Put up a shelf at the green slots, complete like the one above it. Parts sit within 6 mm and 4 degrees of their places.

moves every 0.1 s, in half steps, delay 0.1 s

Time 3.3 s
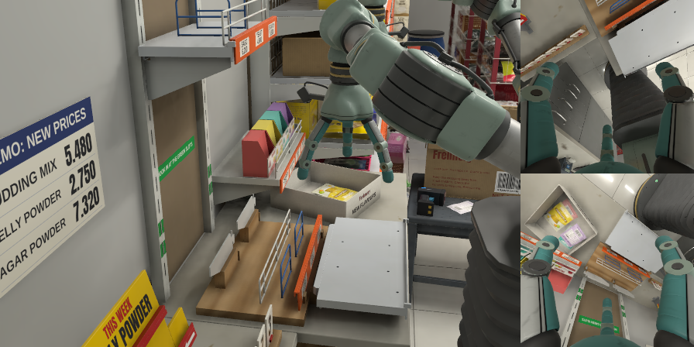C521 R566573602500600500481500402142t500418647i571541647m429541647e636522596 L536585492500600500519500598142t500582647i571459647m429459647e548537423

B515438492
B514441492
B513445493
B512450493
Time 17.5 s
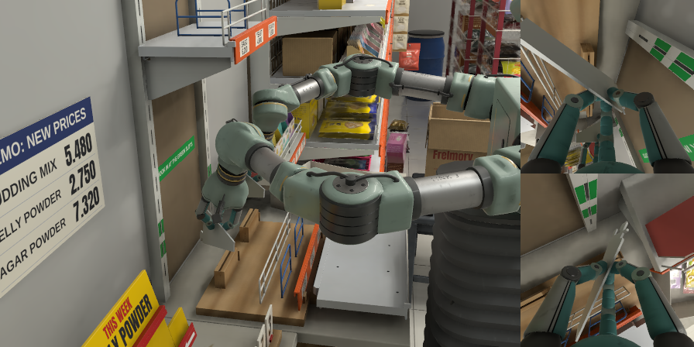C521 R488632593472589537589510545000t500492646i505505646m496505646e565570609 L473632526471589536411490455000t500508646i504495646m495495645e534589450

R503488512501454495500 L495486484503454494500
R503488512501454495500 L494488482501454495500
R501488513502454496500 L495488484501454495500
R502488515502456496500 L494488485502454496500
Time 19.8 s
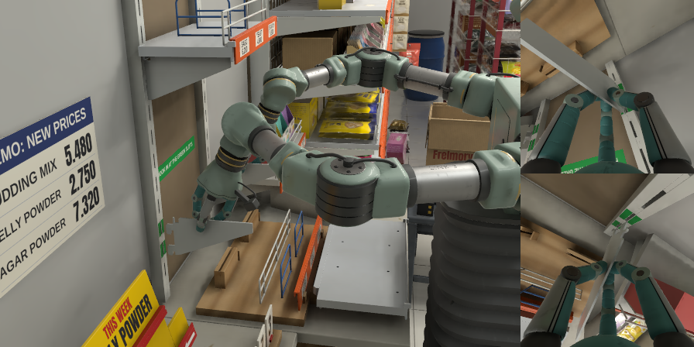C521 R486627599459591509523500597000t500492646i505505646m496505646e574569625 L467627516459591509477500403000t500508646i504495646m495496645e533583454

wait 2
R502494499500502500500 L502494499
R500494500499506498500 L496492498501504497500
R497494499499510498500 L492490498500506496500
R494494501 L488492500
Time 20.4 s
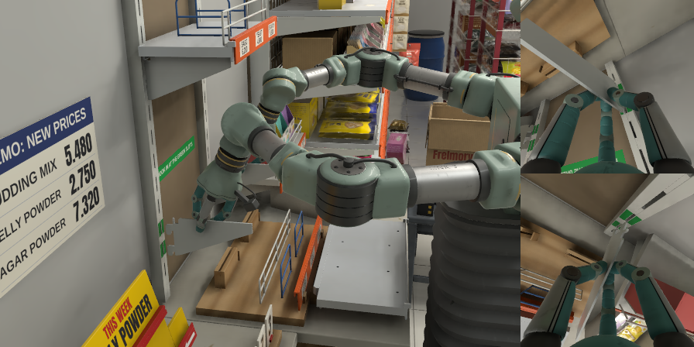C521 R486627599459591510524501597000t500492646i505505646m496505646e574569624 L467627516460591510476500403000t500508646i504495646m495496645e533583454

R491494501 L489494502
R490496503500502500500 L489496504
R490496503 L490494503
R490496503 L490494503
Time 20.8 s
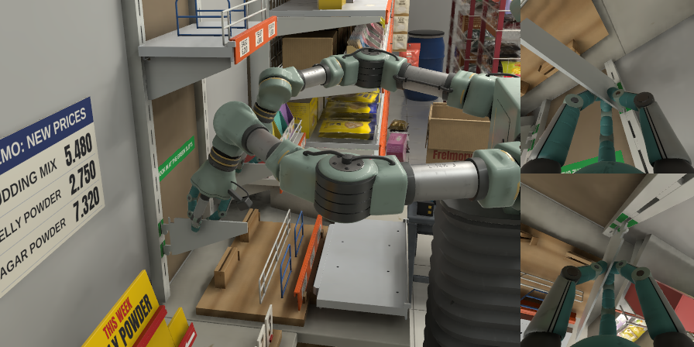C521 R484627599460591511527501596000t500492646i505505646m496505646e572569622 L464627516461592510474500403000t500508646i504495646m495496645e533583457

R489494502 L489494502
R489496502 L488496503
R488496503 L488496503
R490496503 L490496503
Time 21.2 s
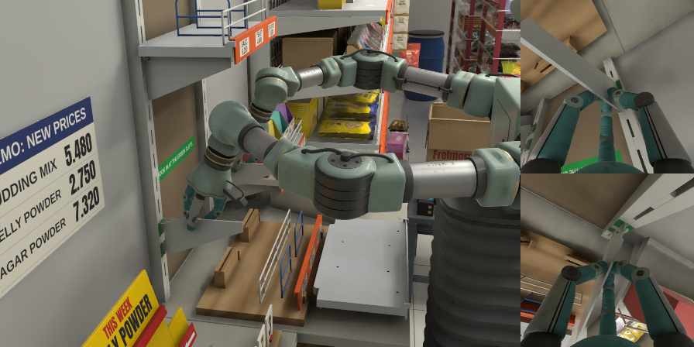C521 R482627600460591511527501596000t500492646i505505646m496505646e571569620 L462627517461592510474500403000t500508646i504495646m495495645e532582460

R494500501 L497500502
R500504500 L500504500
R502508499 L502508499
R502510499 L502510499
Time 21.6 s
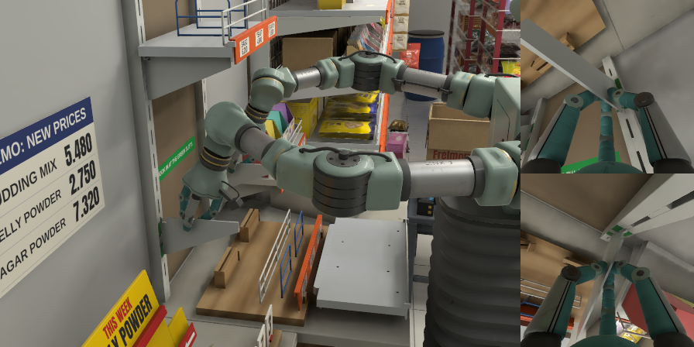C521 R480628600460591511527501596000t500492646i505505646m496505646e570570620 L460628517461592510474500403000t500508646i504495646m495496645e532583461

R500510500499500498500 L500508500499500498500
R500508500 L500508500
R502502499498500497500
L502500499499500498500
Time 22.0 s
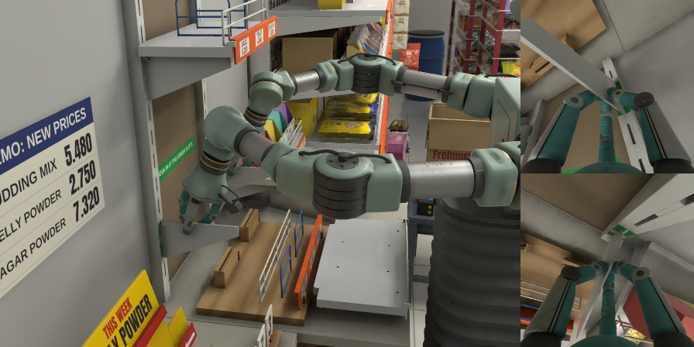C521 R480630600461592510527501596000t500492646i505505646m496505646e570572619 L460630517462592510474500403000t500508646i505495646m495495645e532584462

hold
hold
hold
R504494500t500520487i476485480m523484480 L503492501t500480488i476515480m523515481
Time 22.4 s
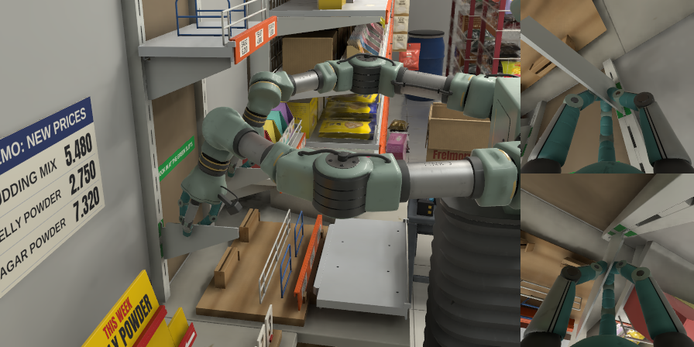C521 R480630600462592510527501596000t500492646i505505646m496505646e569572618 L460630517463592509475500403000t500508646i505495646m495495645e532584462

R509486499t500506497i492495495m508495495 L506484499t500494497i492505496m508505496
R524460493500504500500t500499500i501500500m499500500 L523458496500504500500t500501500i501500500m499500500
R540436486499510498500t500498500i502501500m498501500 L540434493497510499500t500502500i502499500m498499500
R553438476496522498500t500498499i502501499m498501499 L558438496495522499500t500502499i502499499m498499499
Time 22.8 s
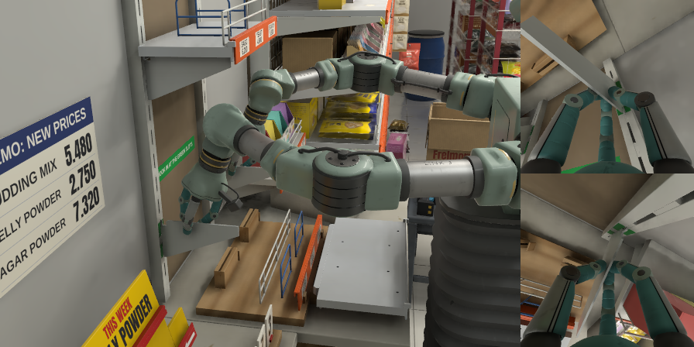C521 R482626600462592510529501596004t500489647i508506646m493507647e571568620 L462625517463593510473500404004t500511647i507494647m493494646e532581460

R560460467493532495500t500497499i503502499m496502499 L566460498491534496500t500503499i503498499m497498499
R557488467489540493500t500487500i511506500m488506500 L567490503490542494500t500513500i512494500m489494501
R551502465488544491500t500486501i514507501m485507501 L561502506489546493500t500514501i514493501m486493502
R550504466489546493500m488505501 L561506509490546492500i512495501
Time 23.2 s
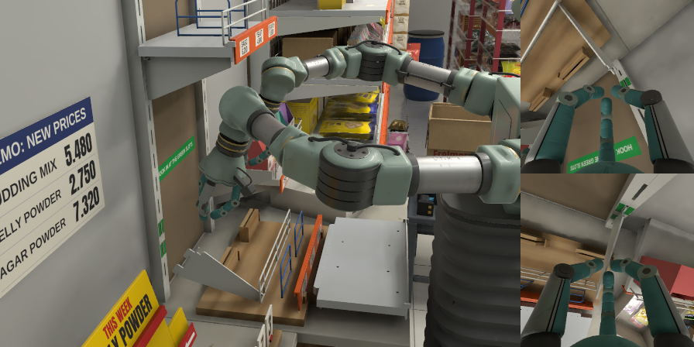C521 R492621594467594513548505587024t500479646i516510646m484511646e573563621 L473621517468594512453495412023t500522646i516489646m484490646e533577454

R550504464489546493500 L561504509488546491500
R553502464489546493500t500498500 L564502507489546493500m497499500
R553504464489546493500 L564502507489546493500t500501500
R551506465489544493500i501500500m499500500 L561506506489546493500
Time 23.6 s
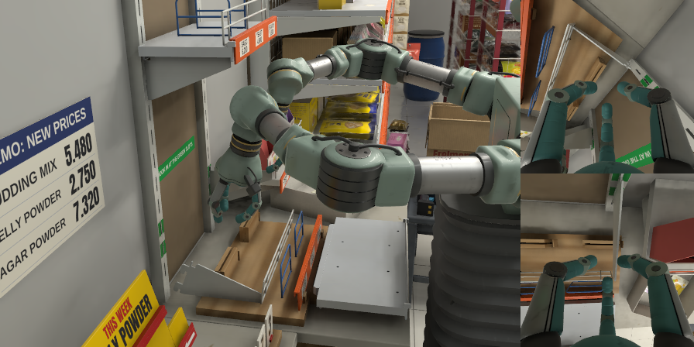C521 R500622588475596514570508571036t500474647i522513646m478513647e573562621 L483622519475596514431492428035t500526647i522487647m478487647e534576451

R550510466489544493500 L559510510489546493500
R546514468488544491500 L554514510489546493500
R542518469488546491500e493524495 L553518511489546493500
R540522470488546491500e489530493 L552522509489546493500
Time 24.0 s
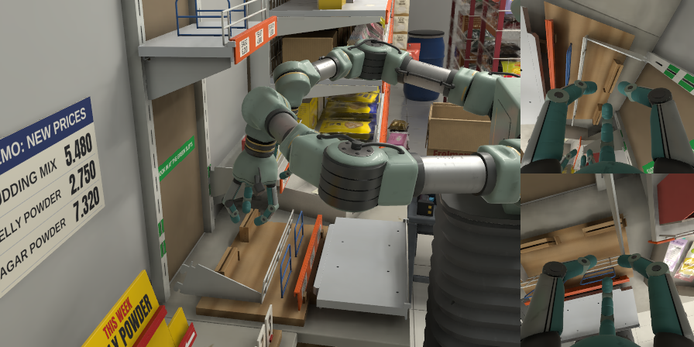C521 R509625582484598513588508546037t500474647i523513646m477513647e572563620 L494625520484598512412492453036t500526647i522487647m478487647e534575450

R538526471489546493500 L548526511489546493500
R537530472489546493500 L547530512489546493500
R534532471489544493500 L542534512489546493500
R530536473489544493500 L542538512489546493500
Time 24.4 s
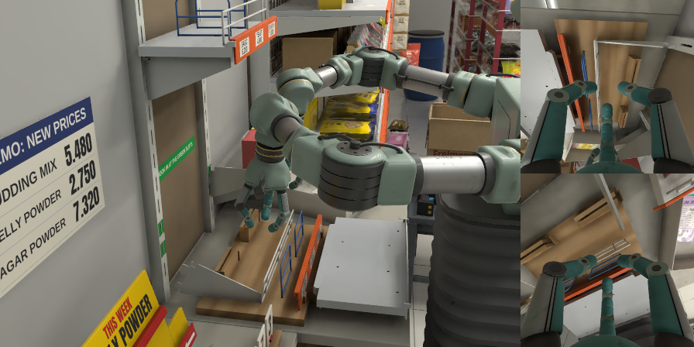C521 R514630578490599510597507524037t500474647i523513646m477513647e571569620 L501630522490599510403493476036t500527647i522487647m478487647e534576451

R529540471489544493500 L538540513489544493500
R528544472489546493500 L538542513489544493500
R528544472489546493500 L536544514489546493500
R527544475489546493500 L538544513490546494500
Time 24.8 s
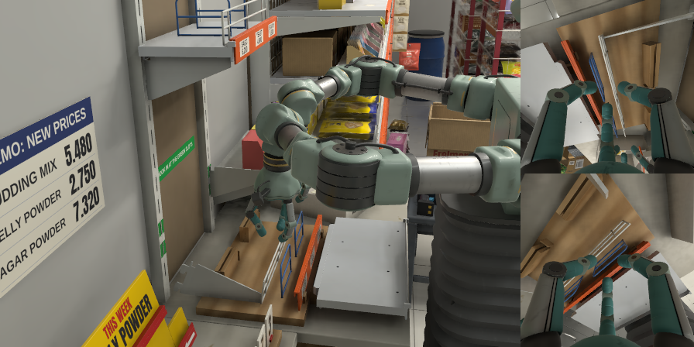C521 R518637573497600505600503497037t500474647i523513646m477513647e570576620 L507637524497600505400496502036t500527647i522487647m478487647e533578455

R525540476489542493500 L535540512490544494500
R519528484493530495500 L526528508493530495500
L515514505496516498500
R505502497
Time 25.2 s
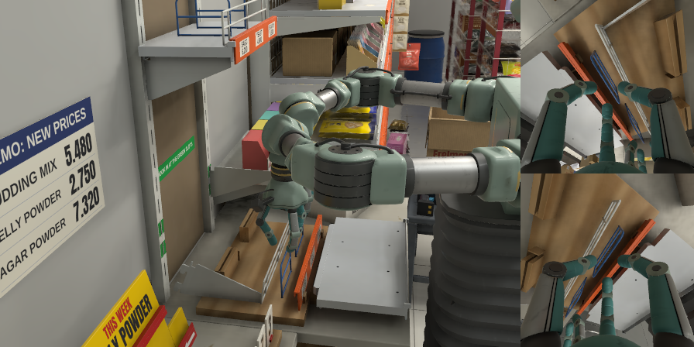C521 R522643570501600501597499478037t500474647i523513646m477513647e570582620 L511643526500600500403500523036t500527647i522487647m478487647e533579458

hold
L503496498
hold
hold
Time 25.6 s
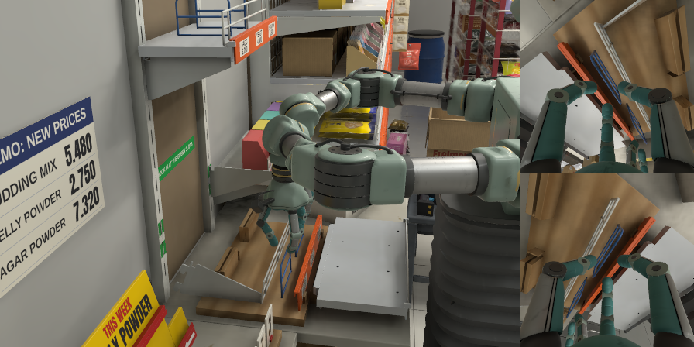C521 R522643569501600501597499478037t500474647i523513646m477513647e570582620 L511643526500600501403500523036t500527647i522487647m478487647e533580458

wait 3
L494494494495512507500t500498499i497502499m503502499
L487490489491526512500t500493498i492505497m508505497
L481486488488536519500t500498499i497502499m503502499
L479486487488540519500t500494498i492504497m507504497
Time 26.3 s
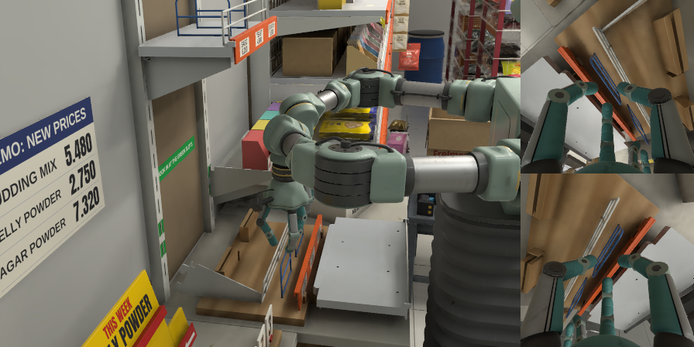C521 R522643569501600501597499478037t500474647i523513646m477513647e570582620 L510643525496600498405497531027t500523645i518490645m482490645e533577459

L479486487487540521500t500502501i504498501m496498501
L478488485487540521500m496497502
R502498499 L479490484486540520500
L478490485486540520500
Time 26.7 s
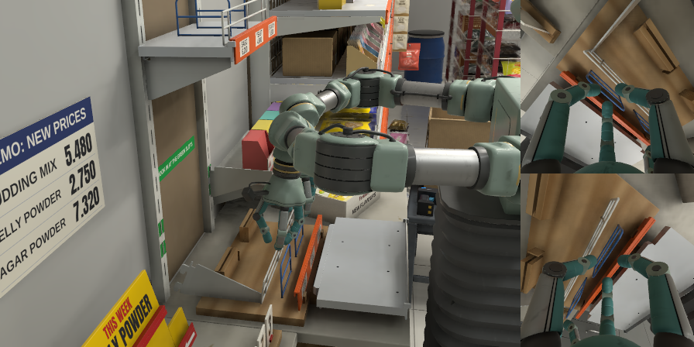C521 R522643570501600501597499478037t500474647i523513646m477513647e570582620 L505641522483598493416489553030t500523646i520489646m480489646e533572459

L478492485486540520500i501499501
L478492485487538521500
L478494485489538520500
L475494485489538520500
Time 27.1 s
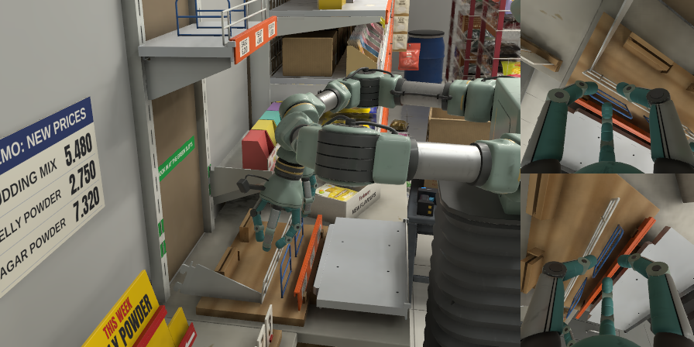C521 R522643569501600501597499478037t500474647i523513646m477513647e570582620 L501640520470595491432485571032t500524646i521488647m479488647e534569458

L473496486488540519500
L473500486486540520500
L473502486486540520500
L472502488487540521500
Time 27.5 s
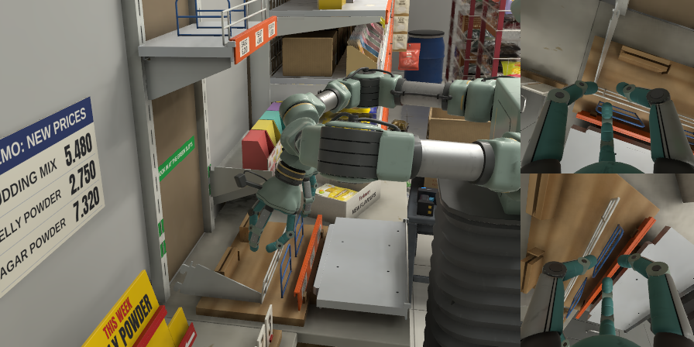C521 R522643569501600501597499478037t500474647i523513646m477513647e570582620 L495640517455589493455484588032t500524646i521488647m479488647e534568455

L471504487487538521500
L470506488489538520500
L469510486488538519500
L468512489488540519500
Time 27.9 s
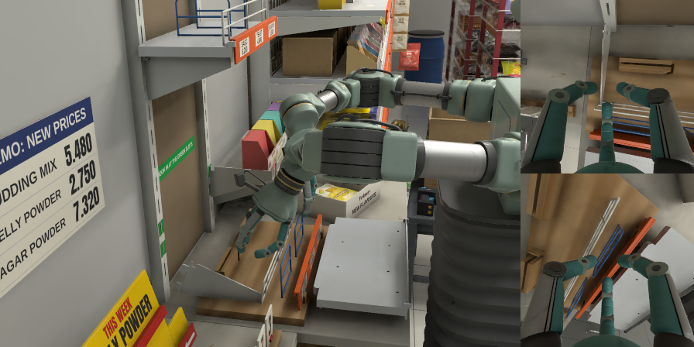C521 R522643569501600501597499478037t500474647i523513646m477513647e570582620 L490641516445584497475486596032t500524646i521488647m479488647e535568451

L465514488486540520500
L465514488487540521500
L465514488487540521500
L466514490487540521500
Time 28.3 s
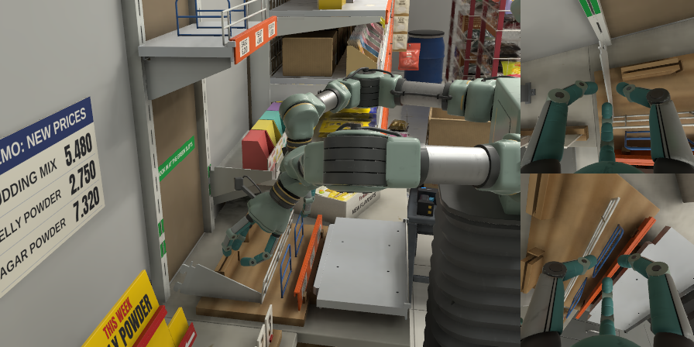C521 R522643569501600501597499478037t500474647i523513646m477513647e570582620 L483643514436577505499493600033t500524646i521488647m479488647e535571447

L466516490489540520500
L466514490488536519500
L476510491492526514500
hold
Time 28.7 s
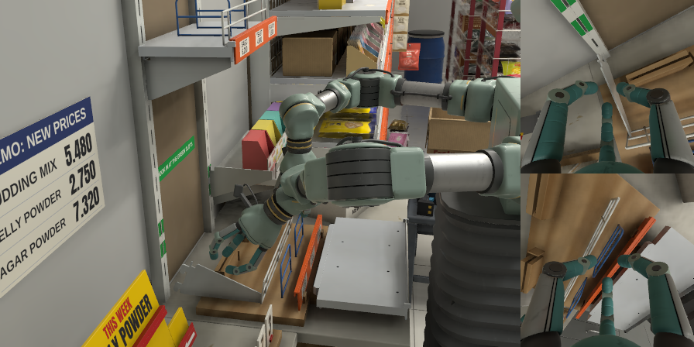C521 R522643569501600501597499478037t500474647i523513646m477513647e570582620 L477646512430570515522501598033t500524646i521488647m479488647e536574442

hold
hold
hold
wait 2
L501496502
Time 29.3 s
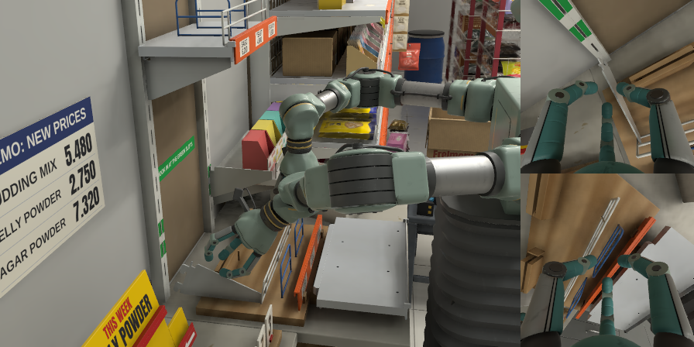C521 R522643569501600501597499478037t500474647i523513646m477513647e570582620 L476646512429569517525502597033t500524646i521488647m479488647e536575442

hold
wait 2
L498510501
L494524501502500499500
L490538503
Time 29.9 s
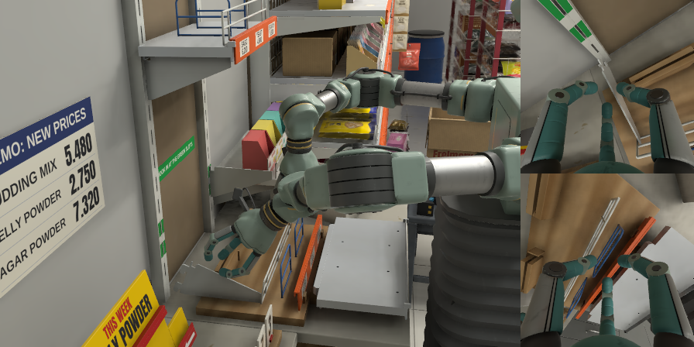C521 R522643569501600501597499478037t500474647i523513646m477513647e570582620 L475647512429569517525502597033t500524646i521488647m479488647e536576442

L489540504502500496500
L490540503
L490536503502498496500
L495524503
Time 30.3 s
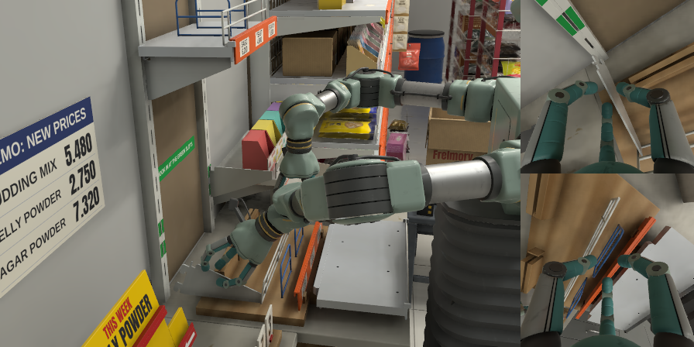C521 R521643569501600501597499478037t500474647i523513646m477513647e570582620 L473654513431570517525501597033t500524646i521488647m479488647e535581444

L498512501
hold
hold
hold
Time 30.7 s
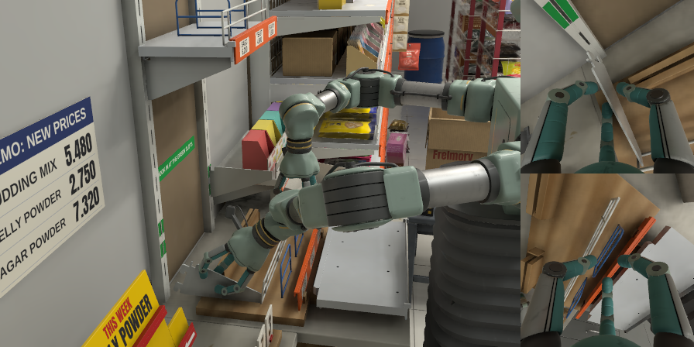C521 R522643569501600501597499478037t500474647i523513646m477513647e570582620 L472657513431570517524500597033t500524646i521488647m479488647e535583444

L503498501t500496500i495503500m504503500
L504500500
Lt500496500i495503500m504503500
L504500500t500496501i495503500m505503500
Lt500496501i495503500m505503500
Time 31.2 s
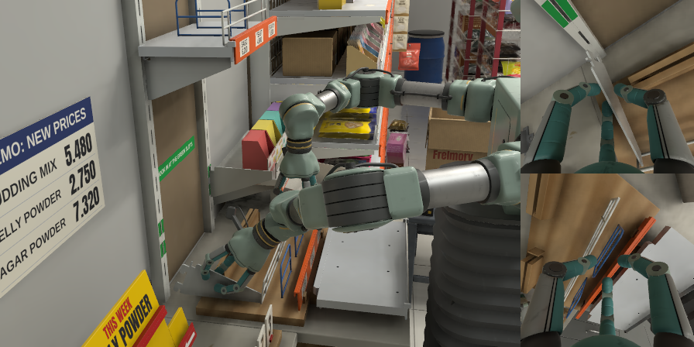C521 R522643569501600501597499478037t500474647i523513646m477513647e570582620 L473658513431570517524500597020t500518647i515491647m485491647e535583444

Lt500495500i495503500m505503500
Lt500494500i495503500m505503500
Lt500494500i495503500m505503500
Lt500494500i495503500m505503500
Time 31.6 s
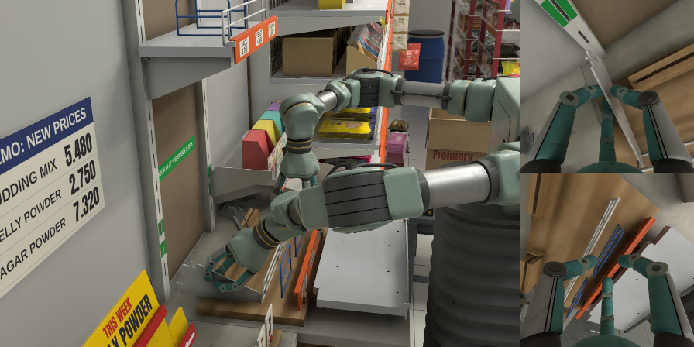C521 R522643569501600501597499478037t500474647i523513646m477513647e570582620 L473658513431570517524500597008t500512647i510494647m490494647e535583444

Lt500494499i495503499m505503499
Lt500499499i499501499m506503499
L500496500t500488493i486509490m514509490
L497494502t500477485i474516478m525516478
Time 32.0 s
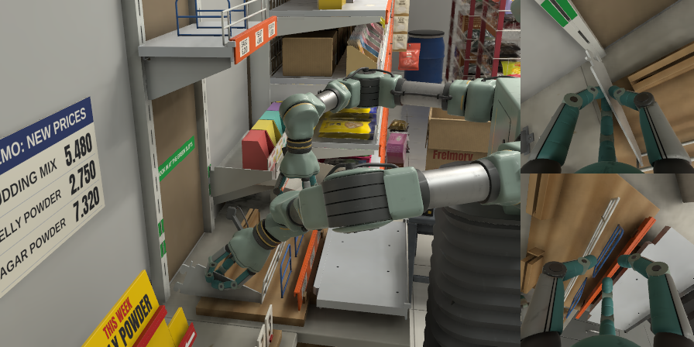C521 R522643569501600501597499478037t500474647i523513646m477513647e570582620 L473658513431570517524500597002t500511647i507495647m494496647e535583444

L495490503t500469478i466520467m532520467
L494482506
L495472503t500472480
L497458502500500500500t500472480
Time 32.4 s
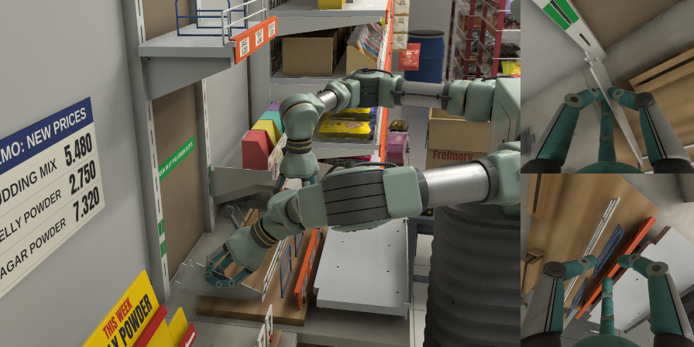C521 R522643569501600501597499478037t500474647i523513646m477513647e570582620 L471655514431570517524500597000t500509646i505496645m495496645e535582445

L498440501498500497500
L494424501495500484500
L488412503493498472500
L482406506490498464500
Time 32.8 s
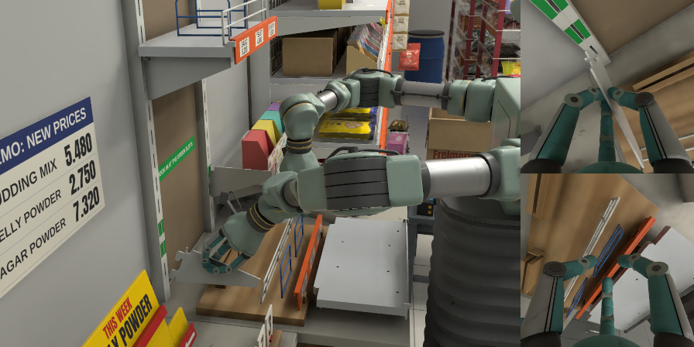C521 R522643569501600501597499478037t500474647i523513646m477513647e570582620 L470646514436576515524500597000t500509646i505496645m495496645e535573446

L481404507490498459500
L482404508490498459500
L483408507491498461500
R503498501 L492434507495500473500
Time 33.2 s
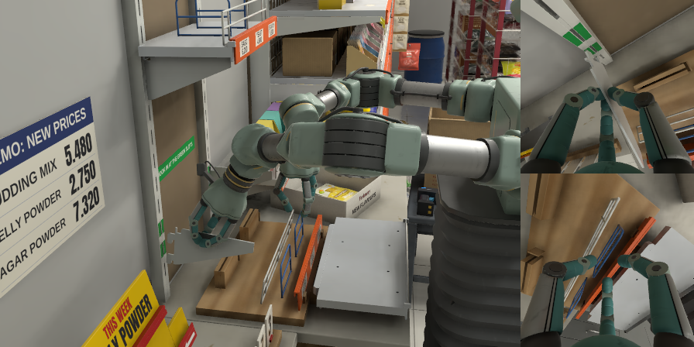C521 R521643569501600501597499478037t500474647i523513646m477513647e570582620 L466629514457590509522501597000t500509646i505496645m495496645e536562454

L500464504498500485500
hold
hold
hold
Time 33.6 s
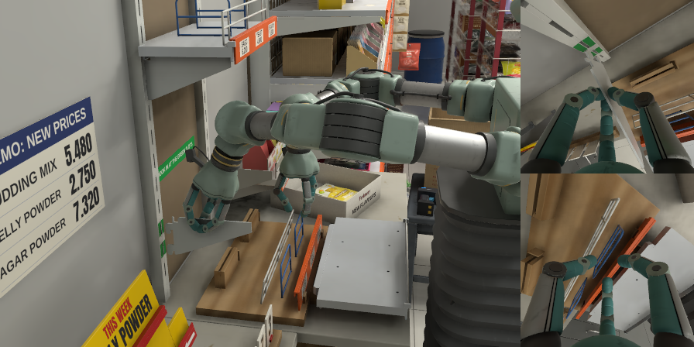C521 R521643569501600501597499478037t500474647i523513646m477513647e570582620 L466627515461592509523500597000t500509646i505496645m495496645e536560457

hold
hold
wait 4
L500496500501502497500
L497498502
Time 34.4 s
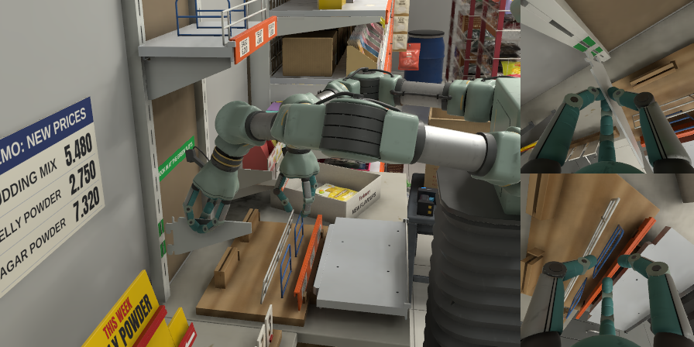C521 R522643570501600501597499478037t500474647i523513646m477513647e570582620 L466627515461592509523500597000t500509646i505496645m495496645e536560457

L492498502
L490496503
L490496503
L490496503
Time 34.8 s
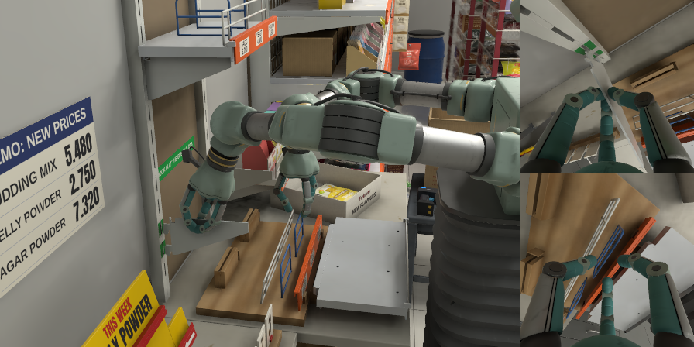C521 R521643570501600501597499478037t500474647i523513646m477513647e570582620 L464627516463592509523500597000t500509646i505496645m495496645e535561459

L490496503
L489496502
L489496502
L489496502
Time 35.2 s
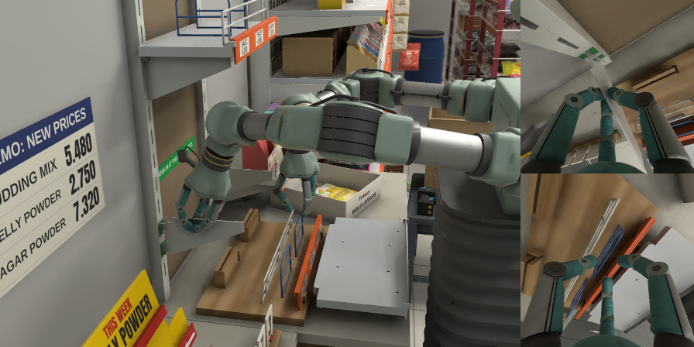C521 R521643570501600501597499478037t500474647i523513646m477513647e570582620 L461627516463592509523500597000t500509646i505496645m495496645e535562462

L492498502
L497502502
L501506502
L503508501
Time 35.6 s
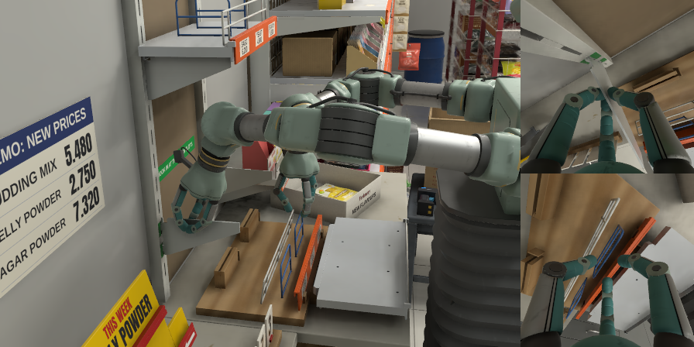C521 R521643570501600501597499478037t500474647i523513646m477513647e570582620 L460628516463592509523500597000t500509646i505496645m495496645e534563463

L502510499
L500510500499500498500
L500506500498500497500
L503504501
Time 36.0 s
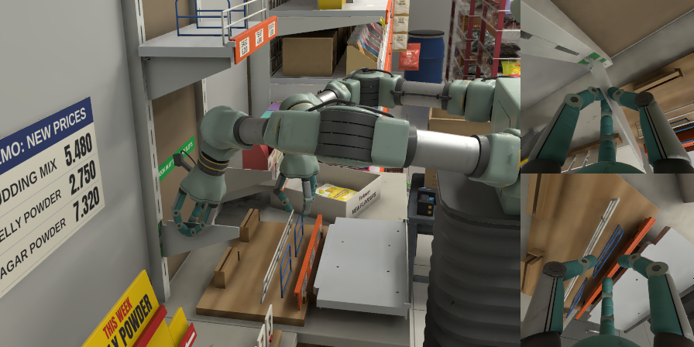C521 R522643570501600501597499478037t500474647i523513646m477513647e570582620 L460630517464593509523500597000t500509646i505496645m495496645e534565464

hold
hold
hold
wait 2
Lt500478486i474516478m525516478
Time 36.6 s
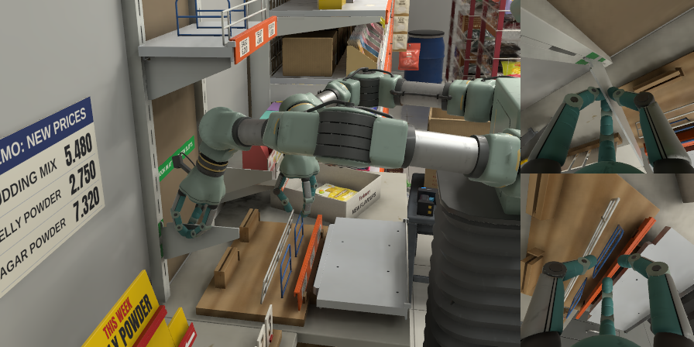C521 R522643570501600501597499478037t500474647i523513646m477513647e570582620 L460631517464593509523500597000t500509646i505496645m495496645e534565465

Lt500492496i490506494m509506494
Lt500501500i501500500m499500500
Lt500502500i502499500m499499500
Lt500503499i503499499m498499499
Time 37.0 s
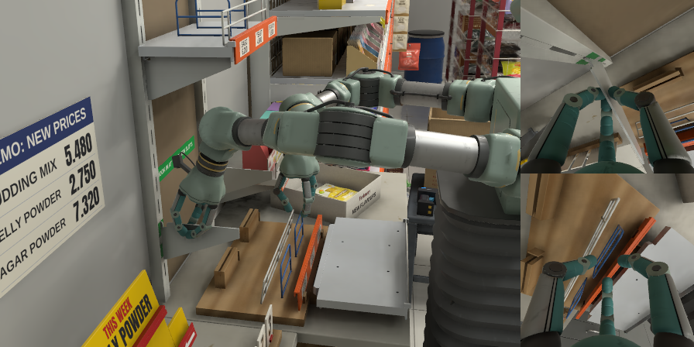C521 R522643570501600501597499478037t500474647i523513646m477513647e570582620 L460630517464593509523500597003t500511647i507495646m493495646e534565465

L502498499t500503499i503498499m497498499
Lt500512499i511494500m489494500
Lt500514500i514493501m486493501
L504498500m488494501
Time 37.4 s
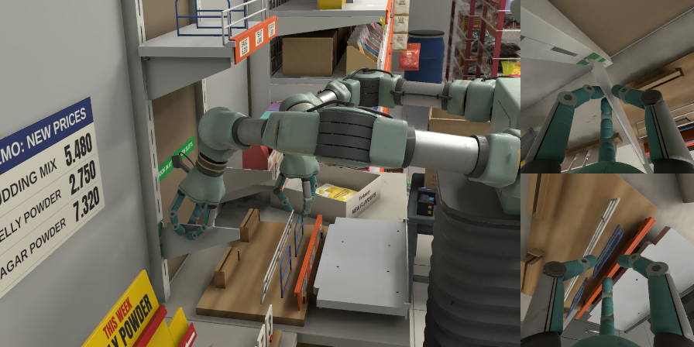C521 R522643570501600501597499478037t500474647i523513646m477513647e570582620 L459630517464593509523500597023t500522646i516490646m485490646e534565465

Lt500504501i507497501m492497501
hold
hold
hold
hold
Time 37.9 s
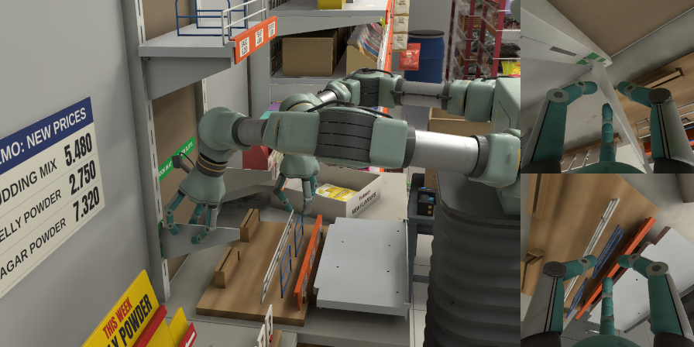C521 R522643570501600501597499478037t500474647i523513646m477513647e570582620 L459631517464593509523500597036t500526647i522487646m477487647e534565465

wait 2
L506494499
L512484497
L520468495
L535444493502498499500
L549432492501492497500
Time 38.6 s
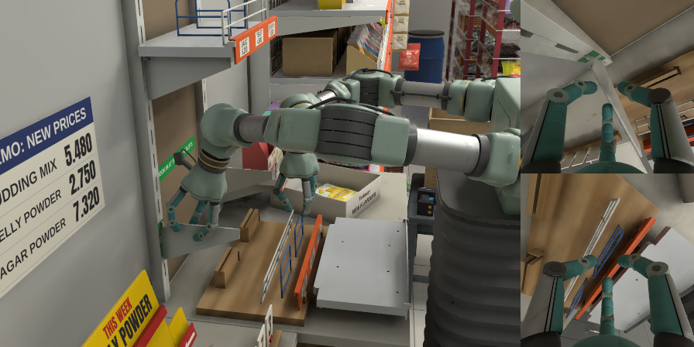C521 R521643570501600501597499478037t500474647i523513646m477513647e570582620 L462627516464593509523500597036t500526647i522487646m477487647e535562462

L560444495504480495500
L566470501505466493500
L567492507506458490500
L565500508506454487500
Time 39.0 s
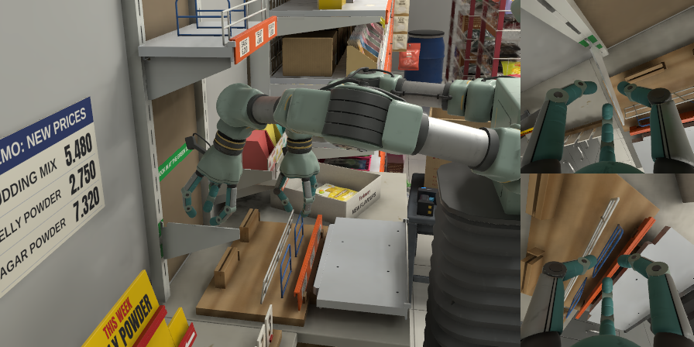C521 R522643570501600501597499478037t500474647i523513646m477513647e570582620 L473620516467594505504496600036t500526647i522487646m477487647e537555458

L566500510507452489500
L565500508507452489500
L567500507506452490500
L565502508507452489500
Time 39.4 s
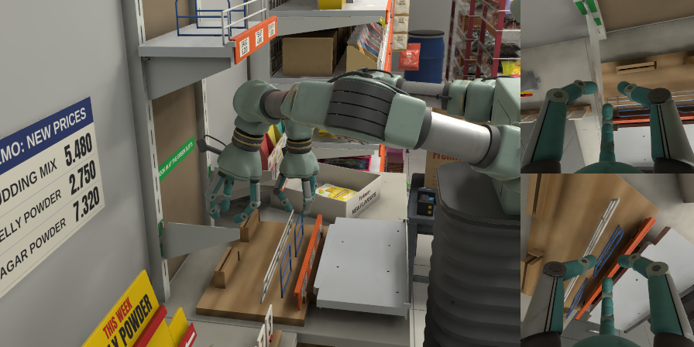C521 R522643570501600501597499478037t500474647i523513646m477513647e570582620 L483621517471596501479493598036t500526647i522487646m477487647e538552458

L562506510507452489500
L557512511506452487500
L553516511506454487500
L550522510506454487500
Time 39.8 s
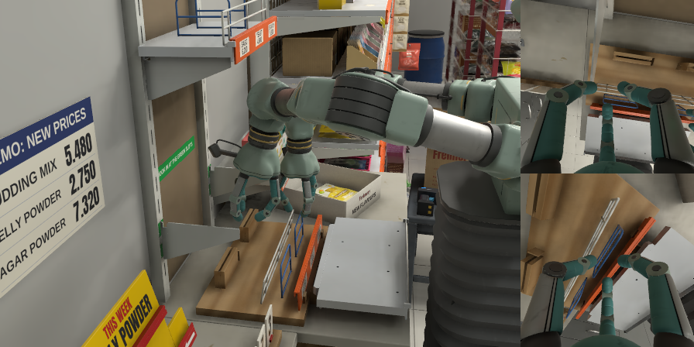C521 R522643570501600501597499478037t500474647i523513646m477513647e570582620 L492622519478598497453492588036t500526647i522487646m477487647e538551459

L548526511507454489500
L546530510506452490500
L542534512506452490500
L538538513507452489500
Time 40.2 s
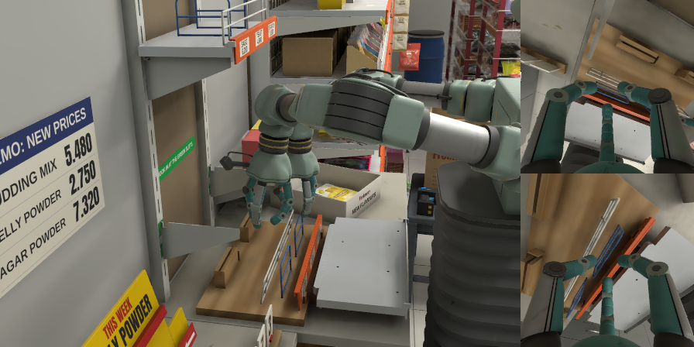C521 R522643570501600501597499478037t500474647i523513646m477513647e570582620 L500628521485599496430493571036t500526647i522487646m477487647e537554460

L536540514507452489500
L533542513507452489500
L533544513507454489500
L533546513507454489500
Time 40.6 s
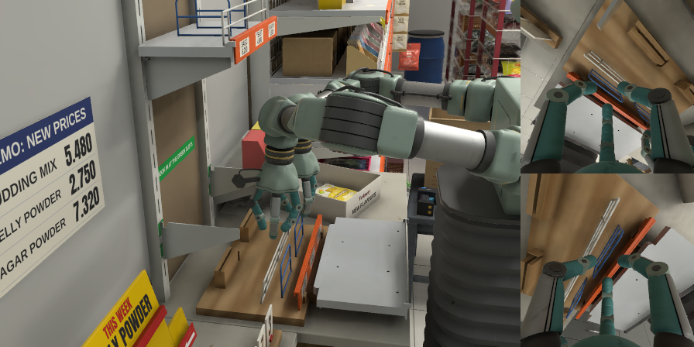C521 R522643570501600501597499478037t500474647i523513646m477513647e570582620 L506635523493600497413495549036t500526647i522487646m477487647e535560461

L533546513507454489500
L532542511506454490500
L524528509505468493500
hold
